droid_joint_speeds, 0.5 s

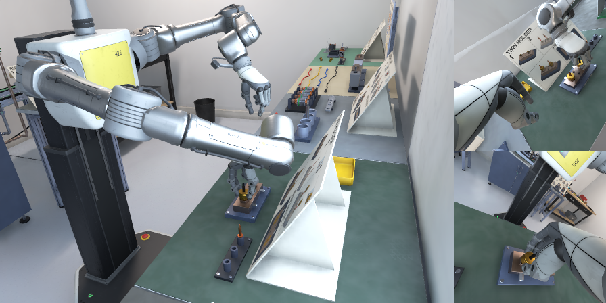R joints 80 33 -98 52 -47 90 46, 617 -106 65, 0 1 -100, -93 36 0, 21, tips 16 32 133, 25 69 135, 6 69 135, -11 44 63. L joints 81 69 -73 118 -112 61 -127, 565 156 212, 0 1 -100, -94 34 0, 11, tips 15 -31 134, 16 -69 135, 7 -47 81, -10 -44 72. Torso joints 709. Base. Camera 926 -837 589, -39 81 -44, 91 40 -7

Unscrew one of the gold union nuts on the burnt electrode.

[0.30, -0.28, -0.27, 0.15, -0.78, 0.29, -1.64, 0.94, -0.002, 0.000, 0.000, 0.000, 0.000, 0.000, 0.000, 0.000, 0.000, 0.000, 0.004, -0.004, 0.00, 0.00, 0.00, 0.00, 0.00, 0.00, 0.00, 0.90, 0.000, 0.000, 0.000, 0.000, 0.000, 0.000, 0.000, 0.000, 0.000, 0.000, 0.000, 0.000, 0.000, 0.000, 0.000, 0.000]
